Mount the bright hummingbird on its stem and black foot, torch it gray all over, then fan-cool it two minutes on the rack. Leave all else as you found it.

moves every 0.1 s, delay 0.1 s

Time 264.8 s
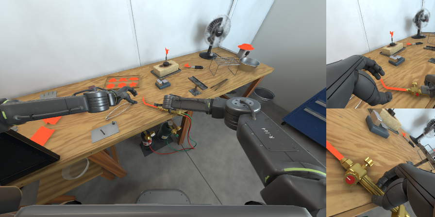C549 R509646371501600500528500596014t513526604i518553605m503553605r489552602l477550592e563577309 L461599352552581527520519404035t513484604i520436605m505437605r492466556l482467550e380554278 E500549

hold
hold
hold
Rr500506500l500506500
Rr501507501l499509501
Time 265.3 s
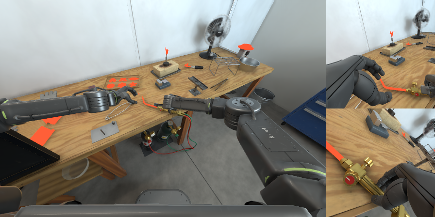C549 R509646371500600500528500596014t513526604i518552605m504552605r489552602l477549592e563577309 L461599352552581527520519404035t513484604i520436605m505437605r492466556l482467550e380554278 E500549

Rr502508501l500509501
Rr501508501l501508500
Rr499507500l501507500
Rr499507500l502506500
Rr499507500
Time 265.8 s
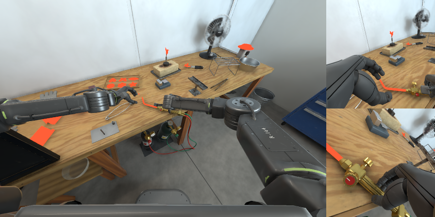C549 R509646371500600500528500596014t513526604i518552606m504553605r490564603l477563592e563577309 L461599352552581527520519404035t513484604i520436605m505437605r492466556l482467550e380554278 E500549

Ri499487495r499507499l501503500
hold
hold
R500498499501500504500
R499496499502500508500
